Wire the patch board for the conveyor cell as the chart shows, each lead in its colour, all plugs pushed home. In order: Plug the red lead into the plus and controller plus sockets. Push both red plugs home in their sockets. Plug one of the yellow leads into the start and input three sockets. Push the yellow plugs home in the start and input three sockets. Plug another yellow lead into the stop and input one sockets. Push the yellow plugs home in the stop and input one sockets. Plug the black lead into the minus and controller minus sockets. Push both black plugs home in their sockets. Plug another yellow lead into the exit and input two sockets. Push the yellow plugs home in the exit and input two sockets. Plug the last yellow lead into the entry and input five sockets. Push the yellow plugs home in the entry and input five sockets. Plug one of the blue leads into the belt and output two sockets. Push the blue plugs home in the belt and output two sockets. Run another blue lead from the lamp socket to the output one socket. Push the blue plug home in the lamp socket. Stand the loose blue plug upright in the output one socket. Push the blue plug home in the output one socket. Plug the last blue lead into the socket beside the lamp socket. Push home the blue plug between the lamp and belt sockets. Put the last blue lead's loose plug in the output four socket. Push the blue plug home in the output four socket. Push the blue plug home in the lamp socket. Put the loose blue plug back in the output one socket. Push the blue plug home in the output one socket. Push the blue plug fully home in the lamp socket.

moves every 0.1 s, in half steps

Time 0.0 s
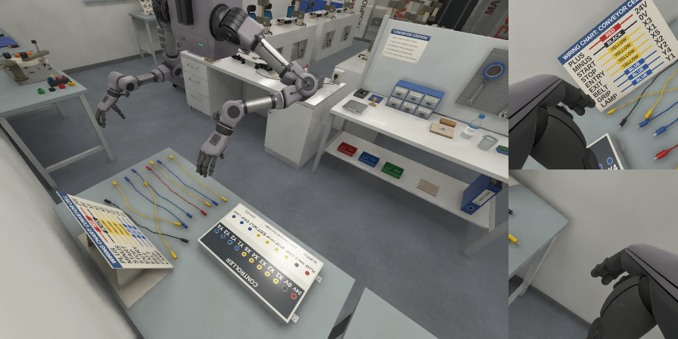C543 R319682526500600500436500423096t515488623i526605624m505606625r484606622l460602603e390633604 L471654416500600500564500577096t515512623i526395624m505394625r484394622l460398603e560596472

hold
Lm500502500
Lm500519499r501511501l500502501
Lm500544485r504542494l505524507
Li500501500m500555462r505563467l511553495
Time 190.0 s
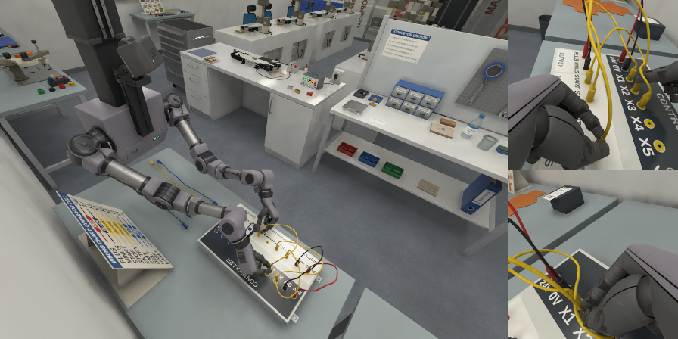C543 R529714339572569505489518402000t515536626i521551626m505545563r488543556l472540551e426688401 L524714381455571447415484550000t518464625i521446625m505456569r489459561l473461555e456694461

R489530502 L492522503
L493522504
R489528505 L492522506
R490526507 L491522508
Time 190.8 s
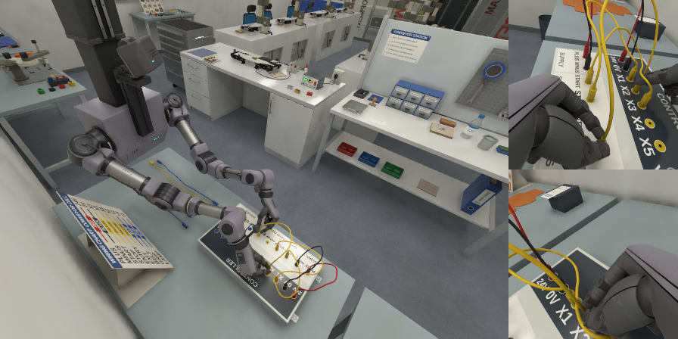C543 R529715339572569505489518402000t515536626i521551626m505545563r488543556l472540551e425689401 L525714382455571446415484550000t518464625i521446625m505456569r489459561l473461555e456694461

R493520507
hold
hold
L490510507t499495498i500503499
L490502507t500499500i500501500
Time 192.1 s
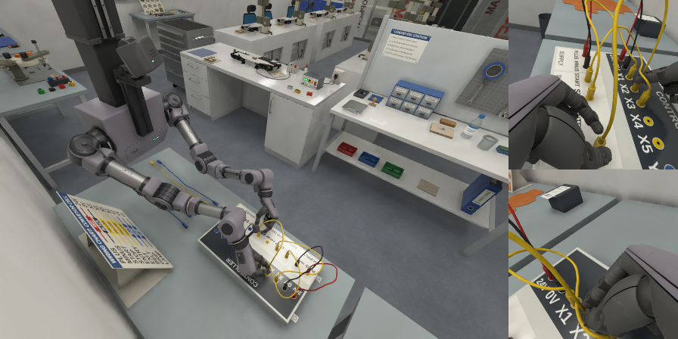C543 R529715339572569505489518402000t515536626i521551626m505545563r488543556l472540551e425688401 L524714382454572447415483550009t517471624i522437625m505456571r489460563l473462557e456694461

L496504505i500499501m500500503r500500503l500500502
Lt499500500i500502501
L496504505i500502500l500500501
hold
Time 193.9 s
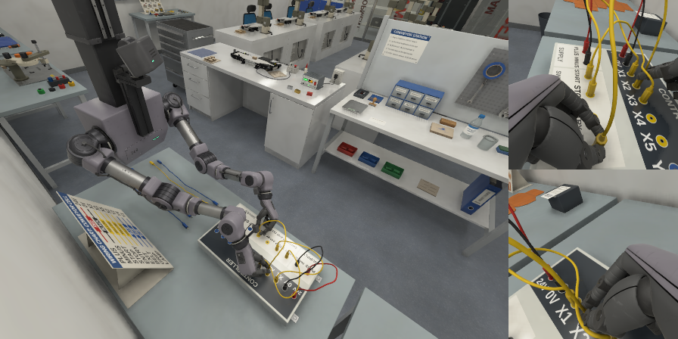C543 R529715339572569505489518402000t515536626i521551626m505545563r488543556l472540551e425688401 L524717382454572447415483550000t512464624i521444625m505456571r489460563l473462557e456694461

L496508505t507471487i498527485m500500497l500500498
L496514505m500500497r500500497l500500498
L496518505m500500497r500499497l500499498
L494522506
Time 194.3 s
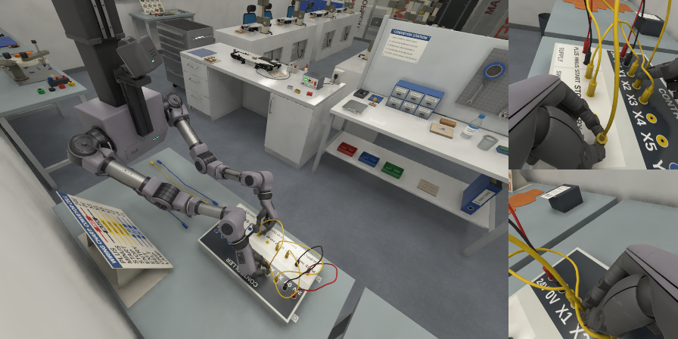C543 R529715339572569505489518402000t515536626i521551626m505545563r488543556l472540551e425689401 L524717382454572447415483550000t513464624i521444625m505456567r489460559l473462554e456695461

L493526507t507471487m500500497r500499498l500499498
L491526508
L490528507m500499497r500499498l500499498
L490528507
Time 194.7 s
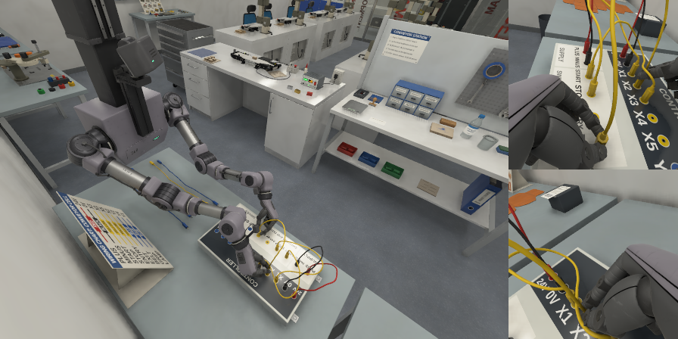C543 R529715339572569505489518402000t515536626i521551626m505545563r488543556l472540551e425689401 L524718382455571446415484550000t515465624i521444625m505456564r488458557l473461552e455695462

Lt504471487i498528485r500499499l500499499
hold
L491520504
hold
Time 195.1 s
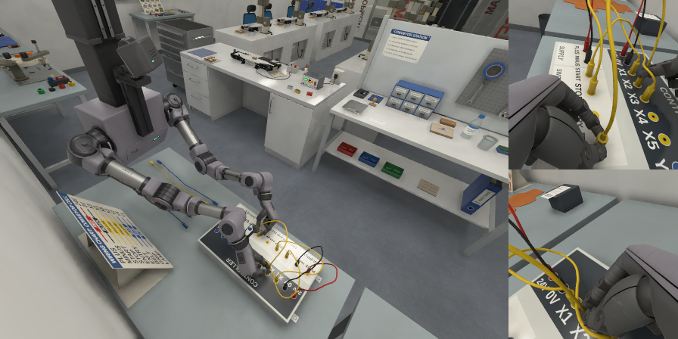C543 R529715339572569505489518402000t515536626i521551626m505545563r488543556l472540551e425689401 L524719382455571447415484550000t514465624i521444625m505455563r488458556l472460551e455695462

L490520507
L489520509
L492520510
L494520509
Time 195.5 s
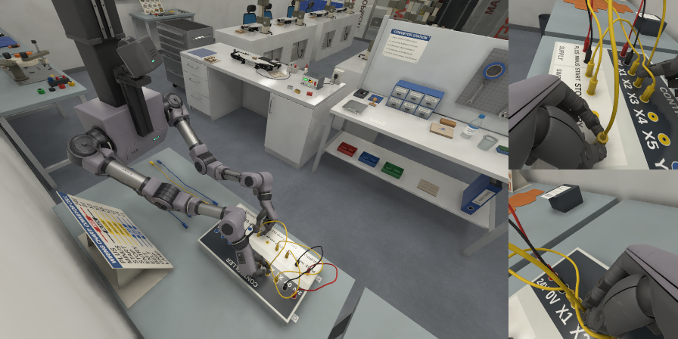C543 R529715339572569505489518402000t515536626i521551626m505545563r488543556l472540551e425689401 L524719382455571446415484550000t514464624i521444625m505455563r488458556l472460551e455696462

L496520508
L496518505
L495510503
L495502503
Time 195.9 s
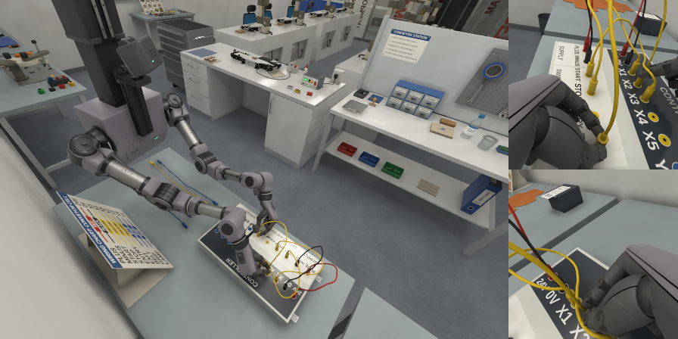C543 R529715339572569505489518402000t515536626i521551626m505545563r488543556l472540551e425689401 L524719382454571447415483550000t514465624i521444625m505455563r488458556l472460551e456695462

L495500503
hold
hold
Lt507471487
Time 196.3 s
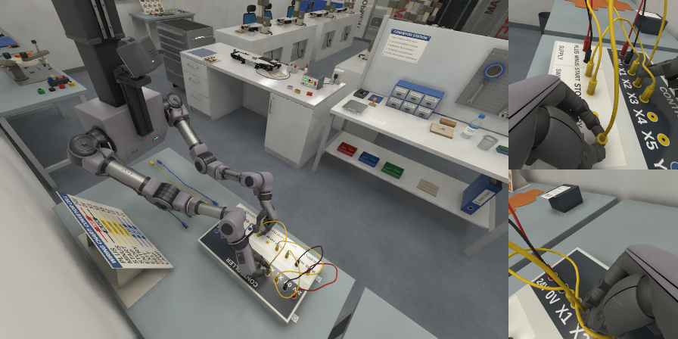C543 R529715339572569505489518402000t515536626i521551626m505545563r488543556l472540551e425689401 L524718382454572447415483550000t513464624i521444625m505455563r488458556l472460551e456695461

hold
hold
hold
hold
R494510506 Lt507475489i498524487
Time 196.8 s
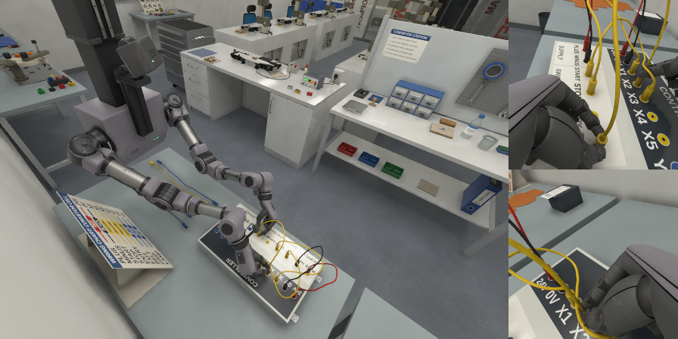C543 R529715339572569505489518402000t515536626i521551626m505545563r488543556l472540551e425688401 L524718382454572447415483550000t513464624i521444625m505455563r488458556l472460551e456694461

R494502506t501516494i499488495m500500502r500500501l500500501 Lt503489497i499511496
R494500506t501504497i500501499m500499506r500499505l500499504 L498500504t499500500i500499500
R493498504t501493499i501512500m500497508r501496507l501497506 L501498504t500501500
R488492503t501491499i501516500m500499509r500497507l501497506 L504492509
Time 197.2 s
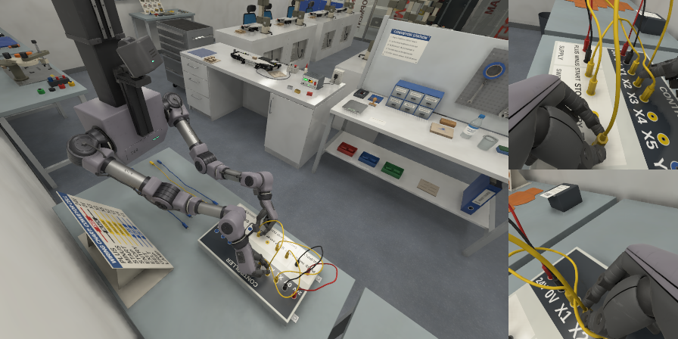C543 R528714340571570505489518402000t515537624i521555626m505543568r488541560l473539554e426688401 L524718382454572447415483550002t513466624i521441626m505455563r488458556l472460551e456694461

R482482502t500489500i501512498r500499505l500499505 L509482513t500501500i500501500
R474464501t500491500i501505500r500501503 L519464521t500503500i500499499
R464446497t500493500i500499500 L526446528t500506500i500495500m500501502r500501502l500501502
R461432495498498501500r500500501 L529430533502500496500t501505500i500494500m500501506r500501505l500501504
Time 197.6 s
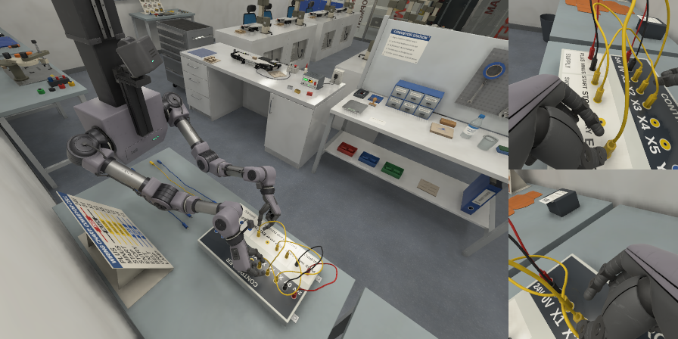C543 R522707340571570505488518402013t514527624i522566626m505543574r489540565l473538559e424692403 L527711386454572447415483550005t513468624i522440625m505455563r488458556l472460551e459693463

R465424495496494505500t501498500 L527426533506500494500r500501505l500501504
R474434493490486514500t500502500 L521432527511498491500t501502500i500498500m500500506r500501506l500501505
R481442493485480520500t500504500 L516442523517496486500t501501500m500500506r500501505l500501504
R489452495484476523500 L509450518520496484500r500501504l500501503
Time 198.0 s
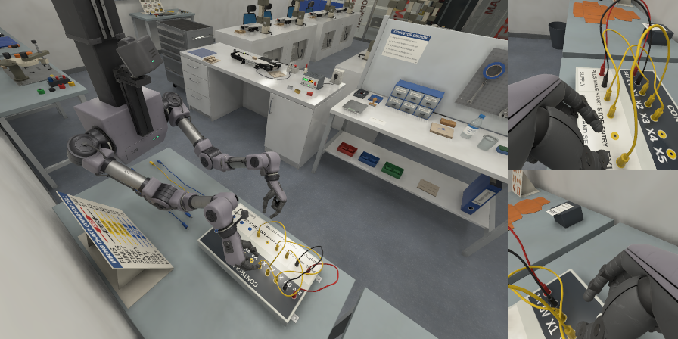C543 R516694339565576506496511401013t515526624i522565626m505543574r489540566l473538559e424691401 L532697393460578452413485548011t514472624i522436625m505456571r489459563l473462557e463688463

R489454495482476524500 L509450518522496483500m500500503l500501502
R489452495482476524500 L511450519522496483500r500500501
R491452494482476524500 L512450521521496481500l500500501
R491452494482476524500 L512450525521498481500
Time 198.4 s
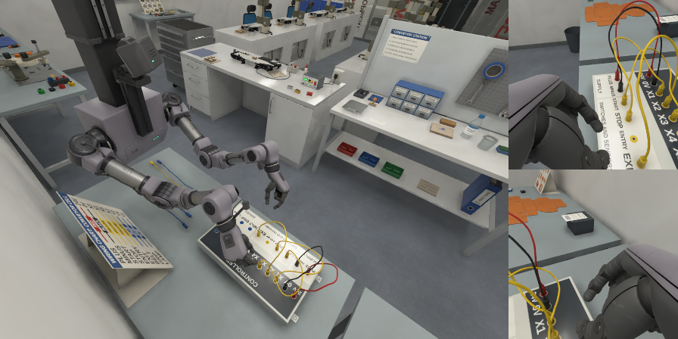C543 R513684338550586506512499401011t515528624i522565626m505543574r489540566l473538559e427684399 L535687397472589464410490543011t515472624i522436625m505456574r489460566l473463559e463682459

R491456494481476522500 L512452525522496483500
R488456493481476522500 L513452527522496483500
R488458493482476524500 L514456529522496483500
R488458493482476524500 L517456532522496483500
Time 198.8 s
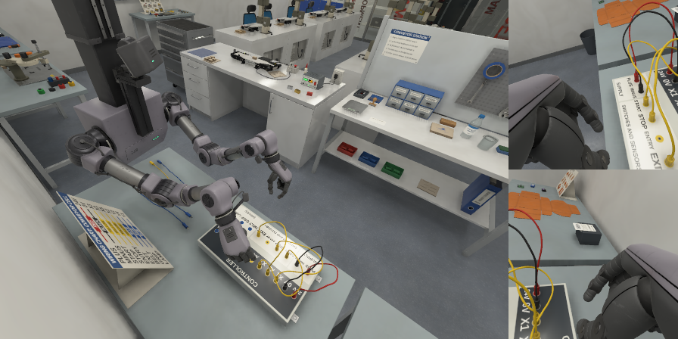C543 R511676336534594501530490405011t515528624i522565626m505543574r489540566l473538559e429678396 L538678403485596477408495539011t515472624i522436625m505456574r489460566l473463560e464676456

R488460493482476524500 L519456535522496483500
R487464492484476523500 L520460537522496483500
R484466491482476524500 L521462542521496481500
R482468491481476522500 L522466543521496481500
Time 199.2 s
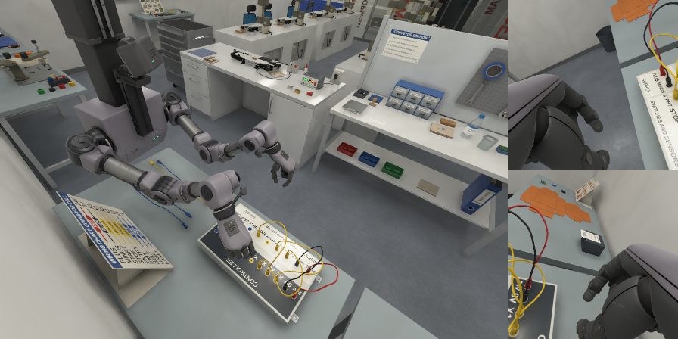C543 R508669335520598495546486412011t515528624i522565626m505543574r489540566l473538559e431672394 L542670411496599490407500536011t515472624i522436625m505456574r489460566l473463560e465671455

R479472490481476522500 L525468548521496481500
R476476490484476523500 L527472552522496483500
R476480490482476524500 L530478555522496483500
R472484490482476524500 L531482557522496483500
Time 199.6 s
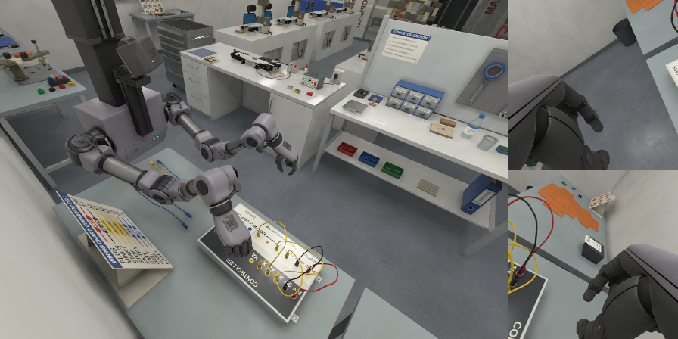C543 R502663332504598483564484425011t515528624i522565626m505543574r489540566l473538559e431669393 L548663423511599507406508534011t515472624i522436625m505456574r489460566l473463560e467669456

R469486490481476522500 L533486560521496481500
R472494490486480519500 L529494550519496485500
R477498494490486514500 L524500539514496488500
R486500497494492509500 L514500522
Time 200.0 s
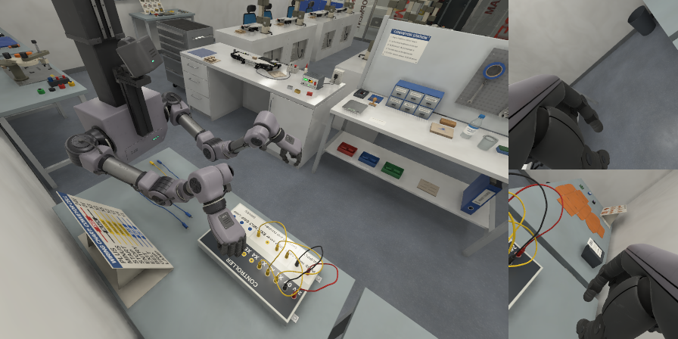C543 R496661329494596472576486437011t515528624i522565626m505543574r489540566l473538559e431670392 L555661434521596520406513533011t515472624i522436625m505456574r489460566l473463560e469671459

L504500509503500498500
hold
L499500498
hold
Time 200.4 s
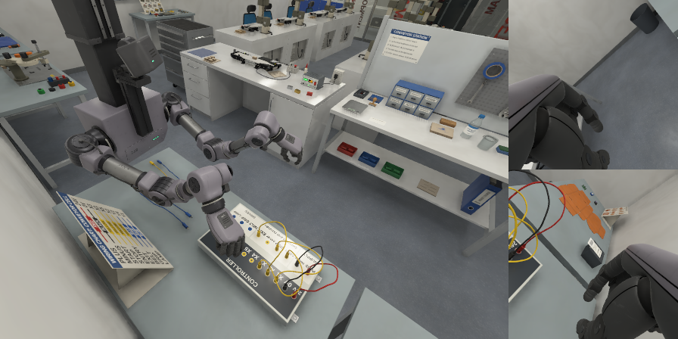C543 R495661329493595471577487438011t515528624i522565626m505543574r489540566l473538559e431671392 L555661435522595521407514533011t515472624i522436625m505456574r489460566l473463560e469671459

hold
L502498499
L502498496
hold
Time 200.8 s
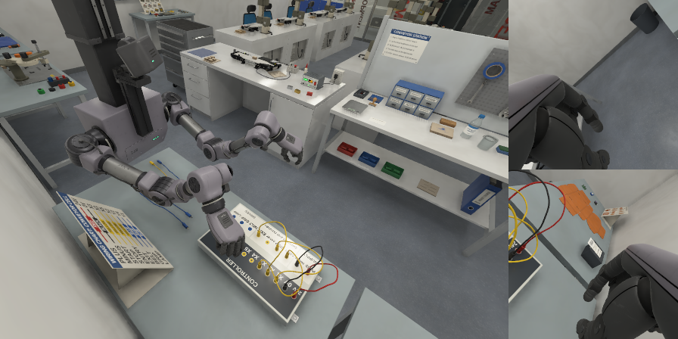C543 R495661329493595471577487438011t515528624i522565626m505543574r489540566l473538559e431671392 L556661434522595521407514533011t515472624i522436625m505456574r489460566l473463560e469671459

L502500499
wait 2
B500501499
B499505495
L500500500 B498512489
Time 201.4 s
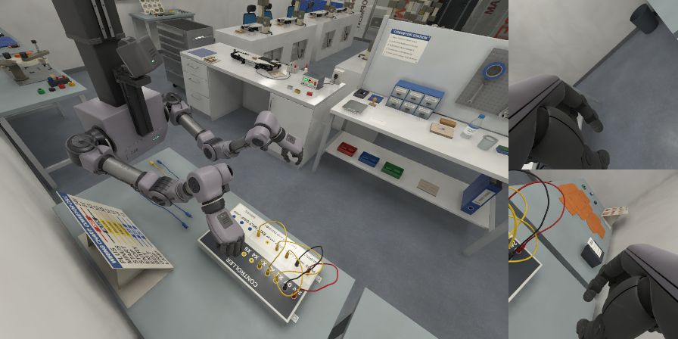C543 R495661329493595471577487438011t515528624i522565626m505543574r489540566l473538559e430671392 L556661434522595521407514533011t515472624i522436625m505456574r489460566l473463560e469670459

B496521480
B495530472
B494538464
B493544458
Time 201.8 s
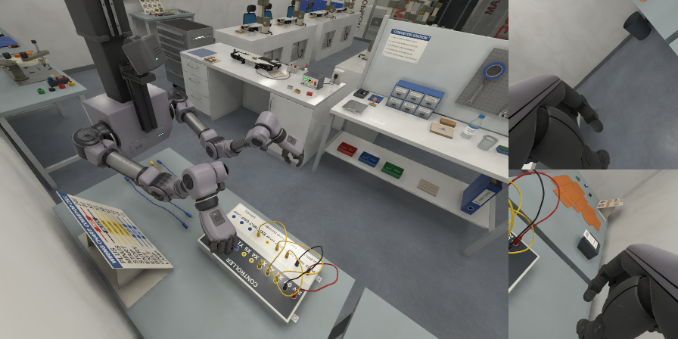C543 R488661331491595471572487432011t515528624i522565626m505543574r489540566l473538559e429671399 L557661431523595520409514540011t515472624i522436625m505456574r489460566l473463560e472670462

B492551451
B492557445
B492563440
B492566437
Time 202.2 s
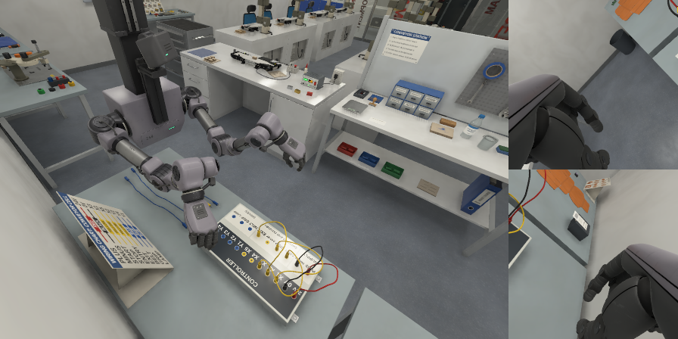C543 R476661335487595473563487423011t515528624i522565626m505543574r489540566l473538559e426671412 L557661425526595517415514552011t515472624i522436625m505456574r489460566l473463560e479670468

B491571433
B491574430
B491574429
R502500499 B491574429
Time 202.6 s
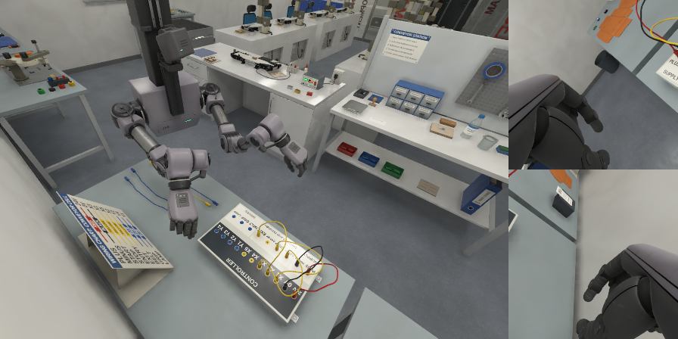C543 R459661346482595476545487412011t515528624i522565626m505543574r489540566l473538559e426671429 L557661416529595511429514569011t515472624i522436625m505456574r489460566l473463560e488670474

B491574429
B491573431
B491569434
B491565438
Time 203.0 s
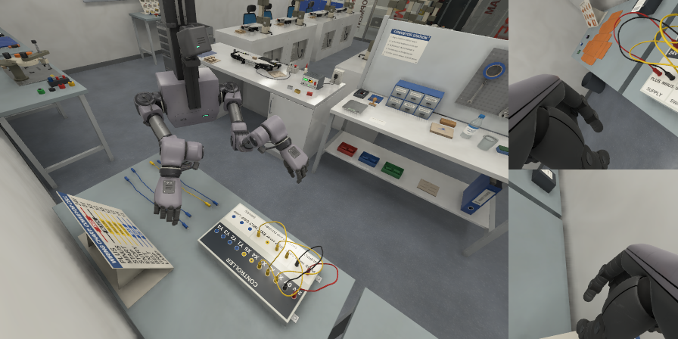C543 R445661358478595480527487405011t515528624i522565626m505543574r489540566l473538559e429671446 L556661408530595505443514581011t515472624i522436625m505456574r489460566l473463560e499670478

B492561441
B493554448
B493548454
B493542460
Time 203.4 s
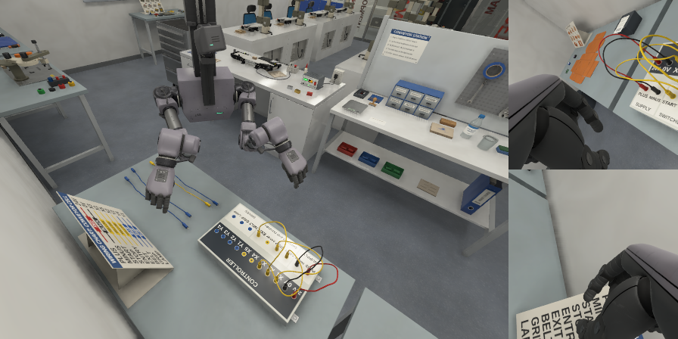C543 R436661369475595484511486402011t515528624i522565626m505543574r489540566l473538559e434671459 L553661401531595500457514589011t515472624i522436625m505456574r489460566l473463560e508670480

B494534468
B496526474
B497517483
B498509491
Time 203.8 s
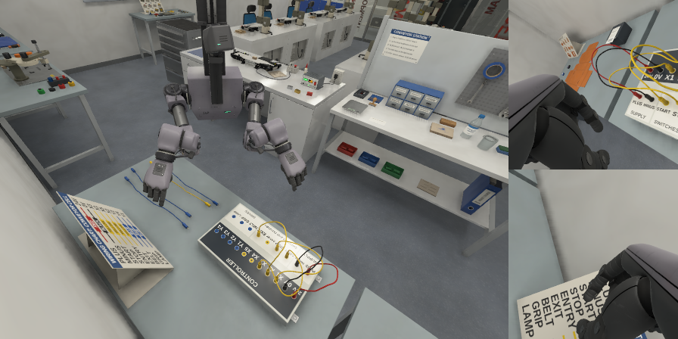C543 R432661376474595486504487401011t515528624i522565626m505543574r489540566l473538559e437671465 L551661398531595498464514592011t515472624i522436625m505456574r489460566l473463560e513670480

B498504494
B495505490
B490510479
B484516467
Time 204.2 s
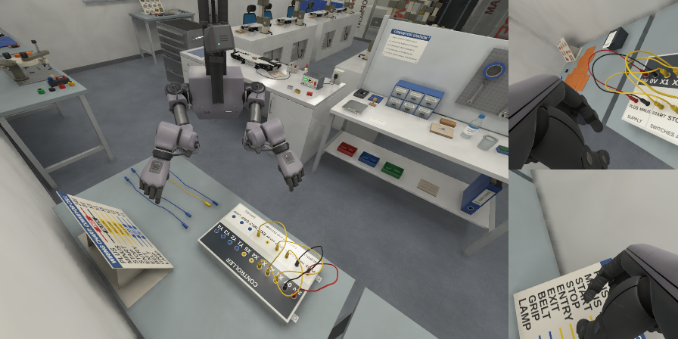C543 R428661378473595487500486401011t515528624i522565626m505543574r489540566l473538559e436671469 L547661398530595496467514593011t515472624i522436625m505456574r489460566l473463560e512670481

B479522455
B475527446
B471531438
B468535430
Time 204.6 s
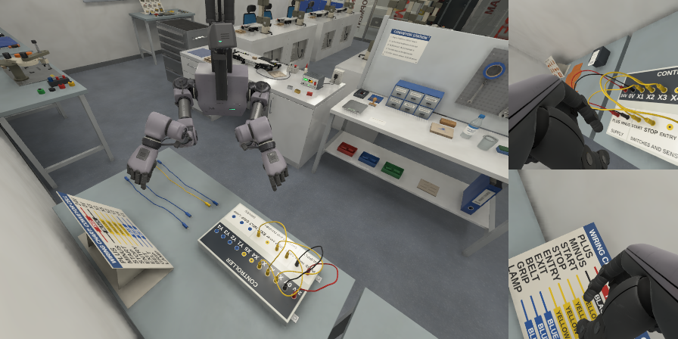C543 R410661397471595491486486402011t515528624i522565626m505543574r489540566l473538559e431671484 L531661398529595492481514597011t515472624i522436625m505456574r489460566l473463560e508670485

B466537424
B464540420
B463541419
B462542417
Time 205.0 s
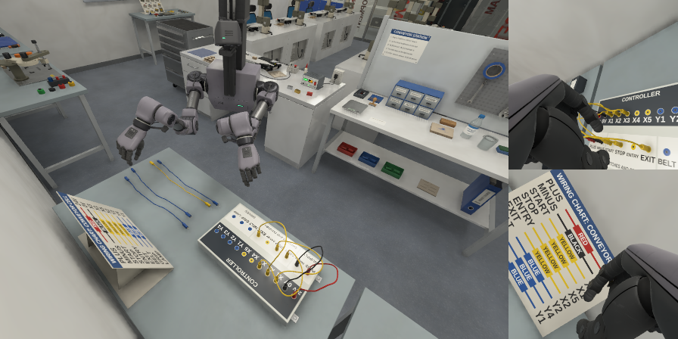C543 R390661424470595497467486407011t515528624i522565626m505543574r489540566l473538559e428671510 L509661402527595487500514599011t515472624i522436625m505456574r489460566l473463560e503670493

B463541417
B464539420
R499498498 B466538423
B467536428
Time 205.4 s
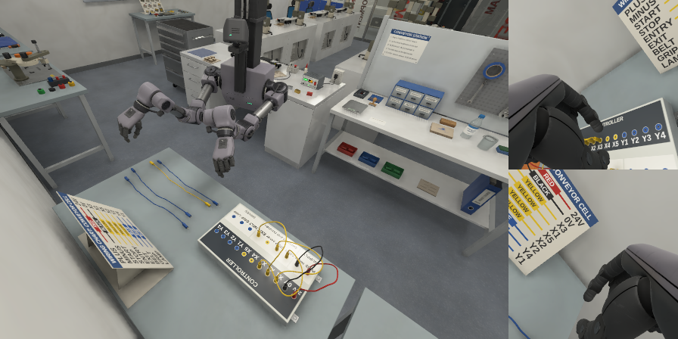C543 R373661466470595504444486418011t515528624i522565626m505543574r489540566l473538559e431671535 L482661414523595480526514596011t515472624i522436625m505456574r489460566l473463560e500670502

B470533434
B474528443
B478523452
B482518461
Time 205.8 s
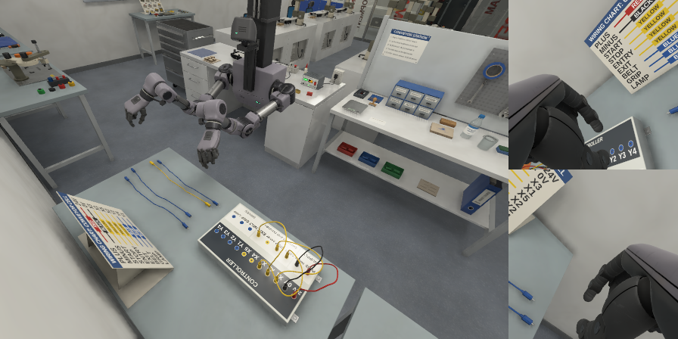C543 R369661493472595509432487428011t515528624i522565626m505543574r489540566l473538559e437671553 L468661424520595477540514590011t515472624i522436625m505456574r489460566l473463560e500670509

B487513473
B492508484
hold
hold
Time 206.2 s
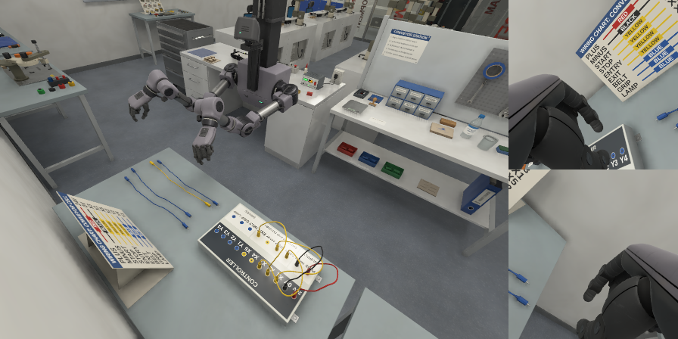C543 R368661505472595511427487433011t515528624i522565626m505543574r489540566l473538559e439671559 L463661429518595475547514587011t515472624i522436625m505456574r489460566l473463560e500670511

hold
hold
hold
hold
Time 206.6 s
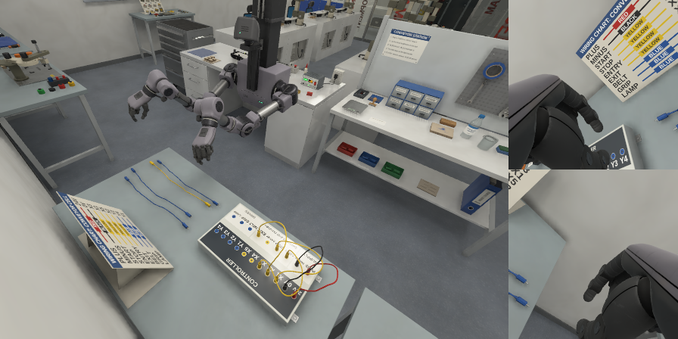C543 R368661504472595511427487433011t515528624i522565626m505543574r489540566l473538559e439671559 L462661429518595475547514587011t515472624i522436625m505456574r489460566l473463560e500670511

hold
R501522497504500507500 L497522499496500493500
R500548493510502515500 L496548501488498486500
R501580490517504522500 L494580502483498478500
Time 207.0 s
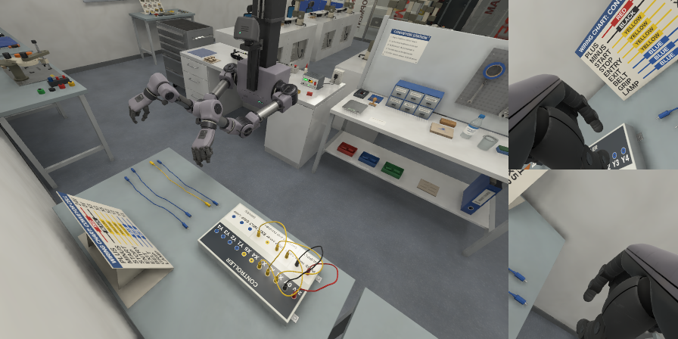C543 R367664504469594513427486433011t515528624i522565626m505543574r489540566l473538559e441674559 L462664428521594473547514587011t515472624i522436625m505456574r489460566l473463560e499674513

R501596490521504527500 L491596501478498474500
R503608486522504529500 L488610501477498472500
R504610485522504529500 L488610503478498474500
R506612487519502525500 L488612503481498475500
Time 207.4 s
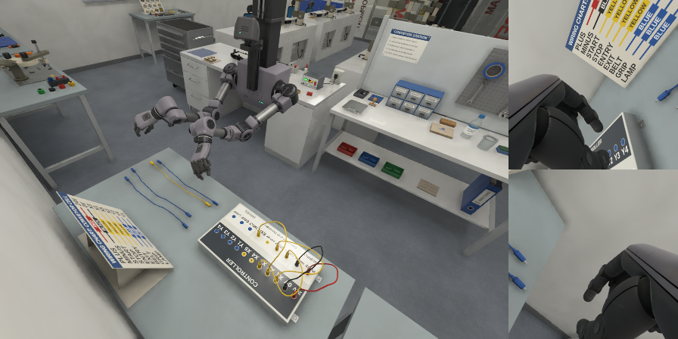C543 R367685501452583529428482433011t515528624i522565626m505543574r489540566l473538559e450686561 L461686428539582459548519585011t515472624i522436625m505456574r489460566l473463560e500687522

R506612487516502523500 L489612505483498478500
R505612489512502518500 L491614504486500483500
R504612492509502513500 L492612503489500488500
R502608496506500508500 L496606501493500493500
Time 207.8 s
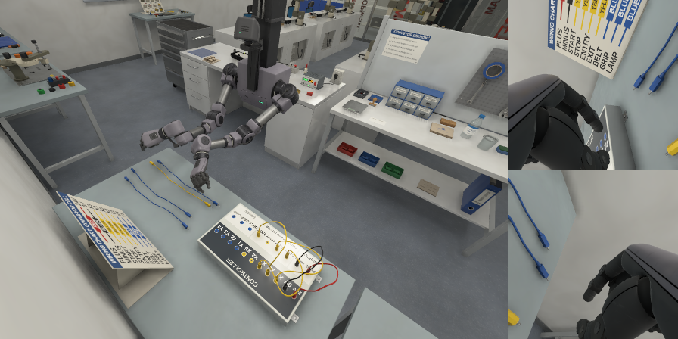C543 R368708500442572537430479432011t515528624i522565626m505543574r489540566l473538559e454694564 L459708429550572452550521584011t515472624i522436625m505456574r489460566l473463560e503695527

R501606497503500505500 L496606501
R500592500 L498592501499500498500
R500572500 L500572500
R500554500 L500554500
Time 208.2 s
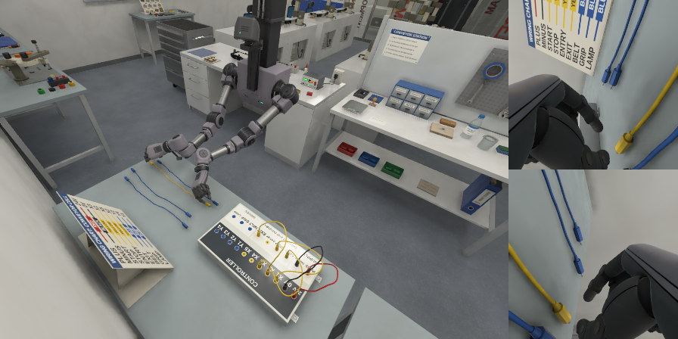C543 R368727499440570539430479432011t515528624i522565626m505543574r489540566l473538559e454698567 L459727429552570451551522584011t515472624i522436625m505456574r489460566l473463560e506699527

R499536498 L500538500
R498524501 L500526500
R498516501 L502514499
L500508500
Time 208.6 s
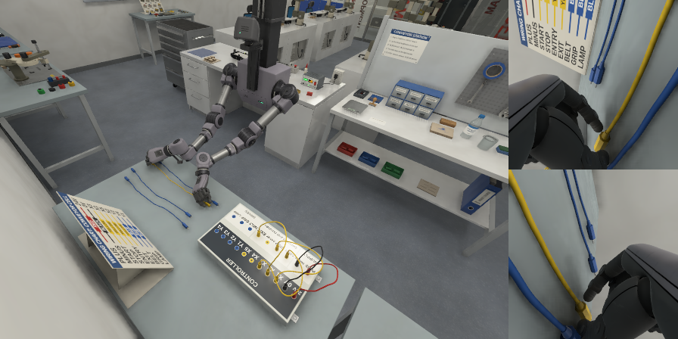C543 R368732499440570538430478432011t514528624i522565626m505543574r489540566l473538559e453698568 L459733429551570451551522583011t514472624i522436625m505456574r489460566l473463560e506699527

R500506500500500500500 L502506499t501500501
Rt502500501 Lt502500501
Lt503500501
Ri500498500 L503504501t503499500i500501500
